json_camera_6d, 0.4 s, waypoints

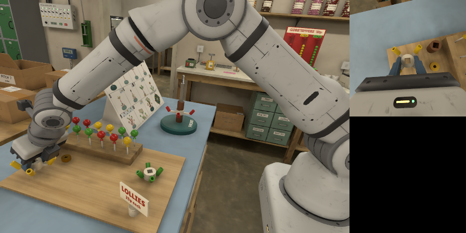R -385 124 543, -56 63 53, 41 -35 84, 35. Base. Camera 421, 8 -90 -42
{"arm": {"position": [-0.385, 0.124, 0.543], "rotation": [-0.719, -0.693, 0.058, 0.406, -0.351, 0.844], "gripper": 0.035}, "base": [0.000, 0.000, 0.000]}

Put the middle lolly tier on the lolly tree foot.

{"arm": {"position": [-0.276, 0.005, 0.579], "rotation": [-0.568, -0.733, 0.375, 0.717, -0.216, 0.662], "gripper": 0.000}, "base": [0.000, 0.000, 0.000]}
